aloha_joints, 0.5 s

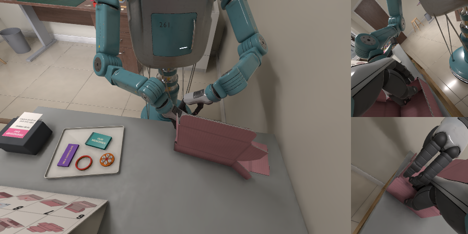R joints 40 15 -40 88 45 -69 -23, 510 -43 773, 0 0 -100, 50 87 0, 4, tips 14 45 123, 21 64 125, 4 65 123. L joints 63 15 -60 74 87 -78 -64, 480 6 834, -1 -4 -100, 34 94 -4, 16, tips 15 -32 124, 21 -62 125, 4 -63 126. Torso joints 274. Base. Camera 886 -166 1333, -61 17 -77, 21 98 5
[1.105, 0.267, -1.044, 1.293, 1.515, -1.362, -1.123, 0.17, 0.015, -0.032, 0.124, 0.021, -0.062, 0.125, 0.004, -0.063, 0.126, 0.696, 0.265, -0.692, 1.539, 0.783, -1.202, -0.396, 0.04, 0.014, 0.045, 0.123, 0.021, 0.064, 0.125, 0.004, 0.065, 0.123, 0.274, 0.000, 0.000, 0.000]

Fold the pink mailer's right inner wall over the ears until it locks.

[1.095, 0.254, -1.050, 1.272, 1.507, -1.350, -1.137, 0.16, 0.015, -0.032, 0.125, 0.021, -0.062, 0.125, 0.004, -0.063, 0.126, 0.695, 0.265, -0.692, 1.539, 0.783, -1.201, -0.396, 0.00, 0.016, 0.064, 0.114, 0.021, 0.053, 0.121, 0.004, 0.056, 0.119, 0.274, 0.000, 0.000, 0.000]
